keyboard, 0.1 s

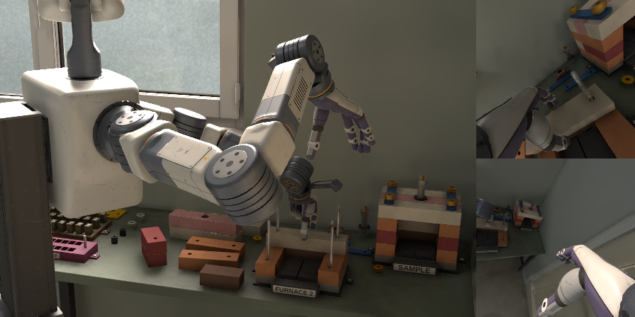R 194 405 1355, 0 100 0, 85 0 53, 96, tips 15 -12 123, 21 106 124, 4 106 125, -13 107 122, -28 104 102. L 196 780 1827, 0 100 0, -27 0 -96, 67, tips 15 -6 124, 23 -87 126, 6 -87 126, -10 -40 65, -22 -39 58. Base. Camera 896, 0 30 95, 100 0 0

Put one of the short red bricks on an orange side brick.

L> a3 r21 w1 e1 x1
